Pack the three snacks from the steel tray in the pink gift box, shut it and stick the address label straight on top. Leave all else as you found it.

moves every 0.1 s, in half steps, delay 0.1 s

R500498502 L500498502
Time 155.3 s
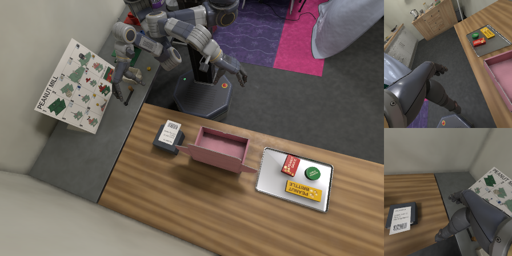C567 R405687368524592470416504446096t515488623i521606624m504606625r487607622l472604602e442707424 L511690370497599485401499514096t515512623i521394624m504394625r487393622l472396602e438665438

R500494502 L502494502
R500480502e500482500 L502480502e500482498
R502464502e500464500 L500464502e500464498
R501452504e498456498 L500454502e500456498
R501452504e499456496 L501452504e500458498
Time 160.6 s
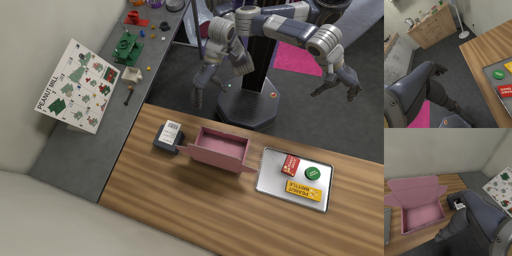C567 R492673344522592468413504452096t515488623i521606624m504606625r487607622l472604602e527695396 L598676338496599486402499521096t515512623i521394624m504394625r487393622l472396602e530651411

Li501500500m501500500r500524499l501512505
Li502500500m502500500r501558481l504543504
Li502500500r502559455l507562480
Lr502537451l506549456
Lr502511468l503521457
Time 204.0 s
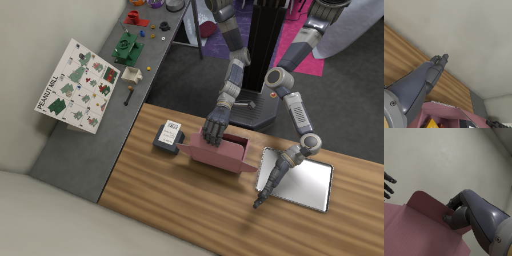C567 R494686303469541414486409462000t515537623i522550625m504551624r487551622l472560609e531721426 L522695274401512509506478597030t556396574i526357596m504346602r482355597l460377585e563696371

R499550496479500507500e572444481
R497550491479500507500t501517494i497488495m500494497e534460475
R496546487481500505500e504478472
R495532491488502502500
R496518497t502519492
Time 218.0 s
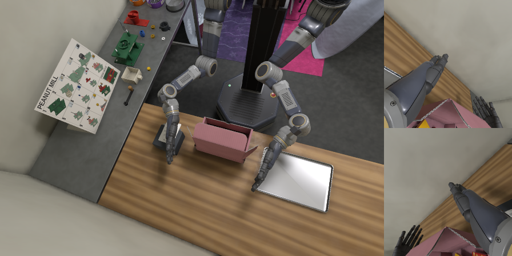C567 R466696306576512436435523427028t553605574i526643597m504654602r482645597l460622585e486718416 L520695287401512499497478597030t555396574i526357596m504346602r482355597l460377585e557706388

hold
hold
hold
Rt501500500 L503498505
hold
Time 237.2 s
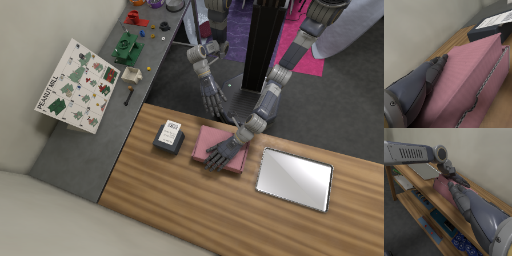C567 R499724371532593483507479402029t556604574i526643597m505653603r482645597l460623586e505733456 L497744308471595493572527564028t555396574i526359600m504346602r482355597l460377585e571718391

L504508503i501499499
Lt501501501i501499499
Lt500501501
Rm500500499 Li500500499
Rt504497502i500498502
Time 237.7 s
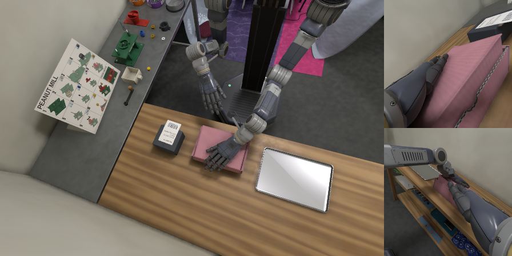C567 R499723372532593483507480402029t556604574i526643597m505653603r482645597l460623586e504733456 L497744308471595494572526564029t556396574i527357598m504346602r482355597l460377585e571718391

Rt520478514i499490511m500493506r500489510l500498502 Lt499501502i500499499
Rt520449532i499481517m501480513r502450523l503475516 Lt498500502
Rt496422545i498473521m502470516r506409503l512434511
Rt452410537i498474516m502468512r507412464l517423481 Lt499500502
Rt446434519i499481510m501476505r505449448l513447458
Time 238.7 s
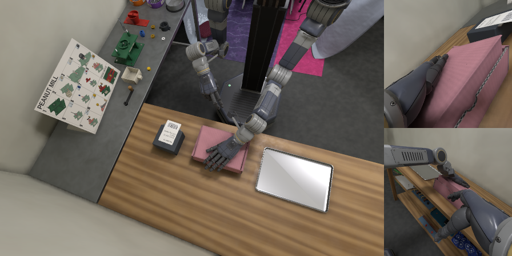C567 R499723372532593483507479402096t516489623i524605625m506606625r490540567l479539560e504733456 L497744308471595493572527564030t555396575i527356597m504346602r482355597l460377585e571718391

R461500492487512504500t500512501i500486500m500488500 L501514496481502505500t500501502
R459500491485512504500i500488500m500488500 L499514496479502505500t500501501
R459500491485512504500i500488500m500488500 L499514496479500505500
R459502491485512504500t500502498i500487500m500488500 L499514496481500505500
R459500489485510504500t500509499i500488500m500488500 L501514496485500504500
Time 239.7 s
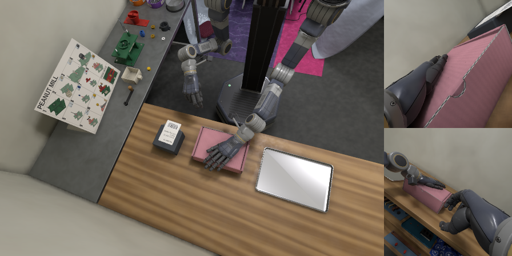C567 R476723366519586453489454412036t515519624i524570625m506570625r490540567l479539560e509733461 L496747305462588470570548554029t554396575i527356597m504346602r482355597l460377585e576723396

R461500490485512504500t500509498i499493499m500493498r500500497l500500498 L540438492502522490500t502501500
R461500492485512504500t500501500i500499500m500499500r500500499l500500499 L550448494502530488500t502500499
R463500492483512503500t500510498i499496499m500496499r500500499l500500499 L552464492504532488500
R461500490483512503500t500499501i500503501m500503501r500500501l500500501 L552474490504532488500t500499499
R461500490485512504500r500500501 L552478492504532488500
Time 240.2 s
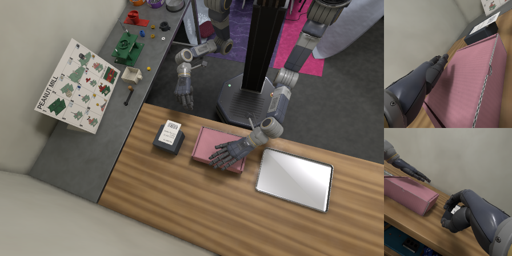C567 R464723362510579439481441421021t515528623i523565625m506565624r490540565l478539558e510733462 L507736302466592481585539535030t556397574i527356597m504346602r482355597l460377585e578720387

R461500490485512504500 L552480492506532489500
R459500491485512504500 L552478492504532486500
R459500491485510504500 L552478492504532486500
R461500490485510504500 L550478492504530488500
R463502490485512504500 L550480492504530488500
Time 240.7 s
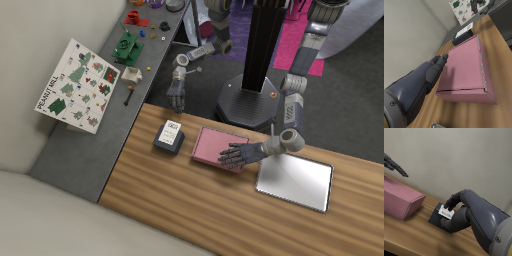C567 R452723359500570428476430432027t515525624i523568626m506568625r490540566l478539559e510733461 L522730300473596494596527508029t556396574i527356597m504346602r482355597l460377585e581711373

R473502494489510502500 L552480492504532486500
L552478492504532486500
R500498500 L537482496504522490500
L516492501503510496500
R502498502
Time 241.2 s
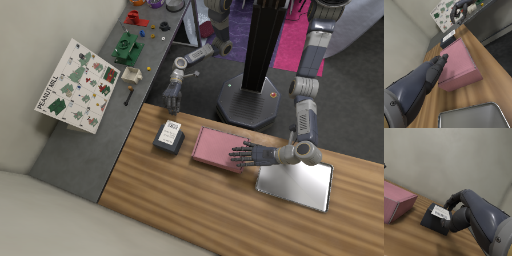C567 R447723357495565424473426438028t515525624i523568626m506568625r490540566l478539559e509733460 L534726298483598503597517483029t555396574i527356597m504346602r482355597l460377585e585698361

hold
hold
hold
R491514478t500501500m500499500
R483528457
R485528457
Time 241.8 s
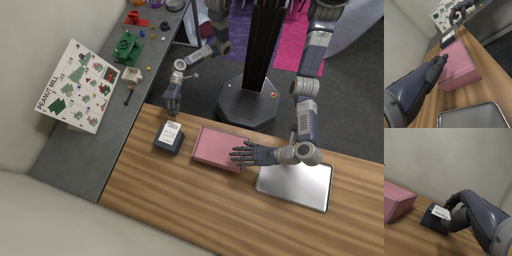C567 R445725354495565424473426438027t515526624i523568626m506568625r490540566l478539559e508733459 L534726298483598503597518483029t555396574i527356597m504346602r482355597l460377585e586697360

R489522470
R491514480
R494510485
R497504491
hold
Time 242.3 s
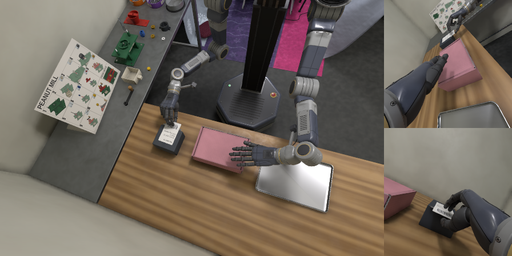C567 R442731346495565424473426438026t515526624i523568626m506567625r490540566l478539559e503733454 L534726298483598503597517483029t555396574i527356597m504346602r482355597l460377585e586697360

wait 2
Rt500505500i500493500m500495500
hold
Rt499505500i500493499m500495500
Rt499504500i500493499m500495500
Rt500504500i500494500m500495500
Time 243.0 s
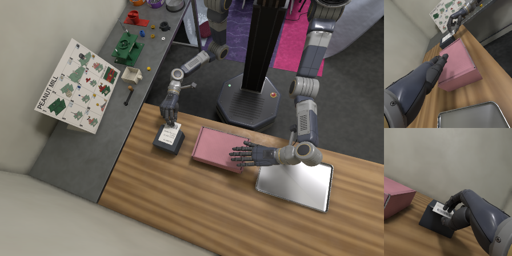C567 R442731346495565424473426438016t515531624i523561626m506562625r490540566l478539559e503733454 L534726298483598503597517483029t555396574i527356597m504346602r482355597l460377585e586697360

Rt500505500m500495500
Rt500505500i500495500m500495500
Rt500505500i500495500m500495500
Rt500503499i500498499m500498499
Rt501511496i499495498m499495497r500500498l501500498
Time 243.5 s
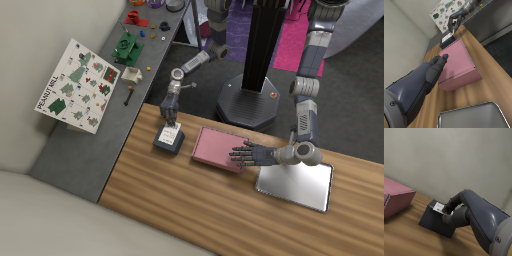C567 R442730346495565424473426438004t515536625i524553626m507557626r490540566l478539559e503733454 L534726298483598503597517483029t555396574i527356597m504346602r482355597l460377585e586697360

Rt502519493i498492496m499491495r500500497
Rt502520492i498491496m499489494l501501497
R501498504i497489495m499487494r500500497
R505490509t502515494r500500497l501500498
R506478515i497488495r500500497l500500498
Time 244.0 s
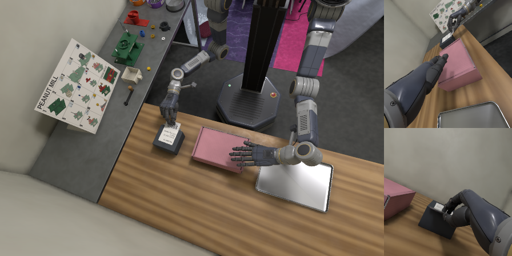C567 R442730346495565424473426439000t515541623i524553625m506556625r490540563l479540556e503733454 L534726298483598503597518483029t555396574i527356597m504346602r482355597l460377585e586697360

R509468522r500500497l500500498
R508452524t502515494m500492496l500500498
R507432519m500493496r500501497l500501498
R515418506
R528414490500498500500
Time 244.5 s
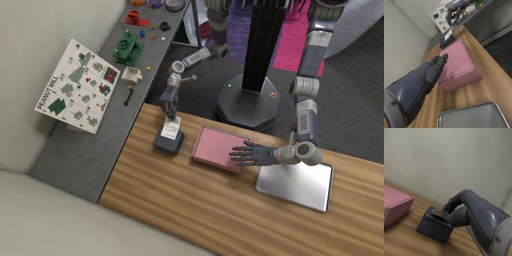C567 R444719351495565424473426438000t515541623i524551625m506553624r490540559l479540553e504733454 L534726298483598503597518483029t555396574i527356597m504346602r482355597l460377585e586697360

R551432472r500501499l500501498
R574464455498496500500
R590486445498496500500
R594496444500496500500m499494497r499501499
R592498444500496500500
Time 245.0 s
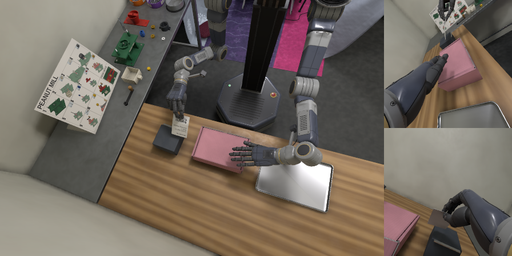C567 R459705341497565424475426438000t515541623i524551625m506553624r490541557l478541551e502733451 L534726298483598503597517483029t555396574i527356597m504346602r482355597l460377585e586697360

R592498444500496500500
R592498444
R590500445498496500500
R590500445
R592498444500496500500
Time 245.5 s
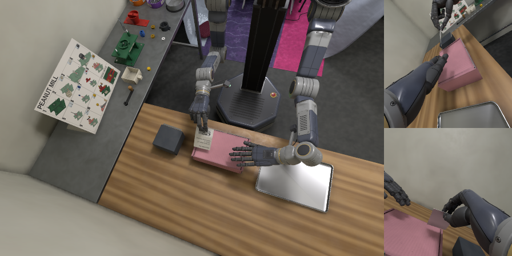C567 R485705324500565424477426437000t515541623i524551625m506553624r490542556l478542551e502732445 L534726298483598503597517483029t555396574i527356597m504346602r482355597l460377585e586697360

R571498459
R531498483
hold
hold
hold
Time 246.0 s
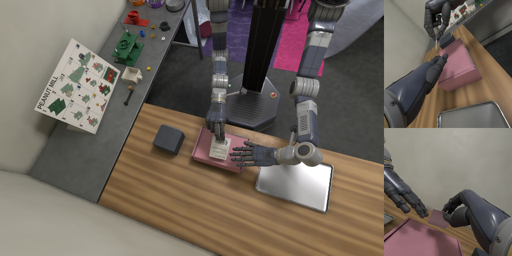C567 R499704315501565424478426436000t515541623i524551625m506553624r490542556l478542551e505731438 L534726298483598503597518483029t555396574i527356597m504346602r482355597l460377585e586697360

hold
hold
hold
R498500502
hold
hold
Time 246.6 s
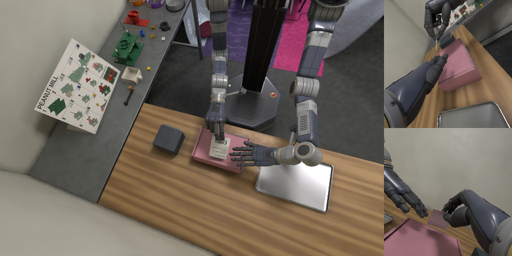C567 R499705315502565424478426436000t515541623i524551625m506553624r490542556l478542551e504731438 L534726298483598503597518483029t555396574i527356597m504346602r482355597l460377585e586697360

hold
R499522504497508493500
R499544506496516487500
R504544515498510489500
R506532523 L497500504
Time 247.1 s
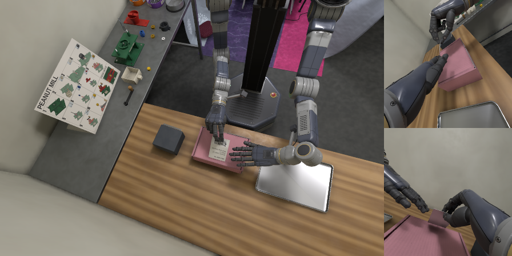C567 R499711316500564423470427439000t515541623i524551625m506553624r490542556l478542551e507731441 L534726298483598503597518483029t555396574i527356597m504346602r482355597l460377585e586697360

R508530526 L482512511
R508530524 L465524519498498500500
R507532521i497489495r500501500 L458530520
R505534517 L461530518
R504536515 L474530512
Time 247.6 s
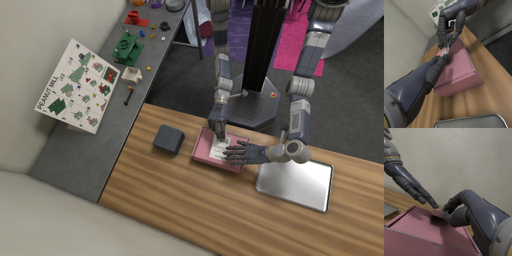C567 R501720321500563423469427440000t515541623i524550625m506553624r490543556l478542551e507733450 L527732301483599502597517484029t555396574i527356597m504346602r482355597l460377585e583700363

R502534512 L489532506
R503520507 L497532504
L500532502
L500534502
L502534502m500500499
